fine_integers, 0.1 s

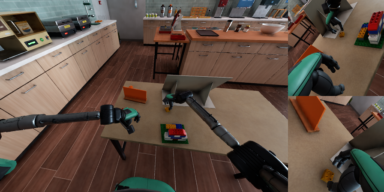R 614 -107 779, 0 0 -100, 94 35 0, 42, tips 15 18 124, 24 75 125, 6 75 125, -10 41 66, -21 39 60. L 400 113 846, 1 1 -100, -86 51 0, 39, tips 15 -20 124, 24 -74 125, 6 -74 125, -10 -40 66, -21 -39 60. Base. Head 7 40. Camera 118 11 1351, 71 9 -70, 12 -99 -1
61418,-10706,77918,-17891,-25760,-20,4213,1533,1810,12418,2399,7495,12503,585,7550,12508,-985,4050,6591,-2107,3887,5961,40033,11277,84643,-15495,27226,52,3882,1525,-2011,12446,2410,-7414,12536,632,-7373,12522,-977,-4027,6615,-2098,-3879,5998,0,0,0,1212,6971

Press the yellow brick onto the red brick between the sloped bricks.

61478,-10693,77501,-17924,-25835,-133,4226,1546,1794,12419,2396,7500,12501,583,7553,12505,-987,4049,6588,-2060,3855,5936,39985,11257,84660,-15494,27226,49,3870,1516,-2029,12445,2412,-7495,12527,632,-7454,12512,-982,-4038,6563,-2071,-3870,6003,1,-4,1,1205,6965
